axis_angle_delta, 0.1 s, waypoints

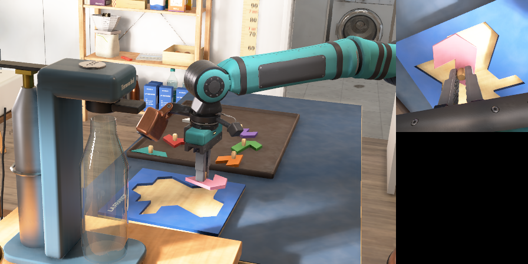R 830 479 80, 0 -1 -100, 22 98 -1, 12. Camera 612 1732 633, 17 -93 -33, -98 -20 4

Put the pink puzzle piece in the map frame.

position: 0.5 3.8 -1.0; rotation: 0.30 0.01 -0.95 2.1; gripper: 0.0
